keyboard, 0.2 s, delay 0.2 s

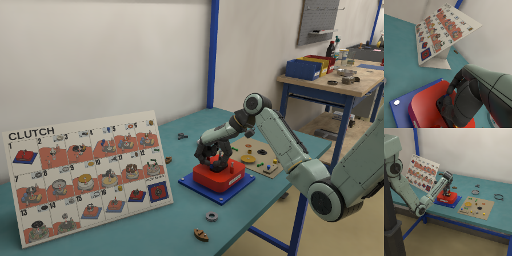R 80 516 881, -4 100 -1, -97 -4 24, 0, tips 23 41 128, 25 67 130, 8 54 76, -14 51 68. Base. Camera 587, 1 39 92, 100 -3 0

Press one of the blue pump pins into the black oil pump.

> r3 x1
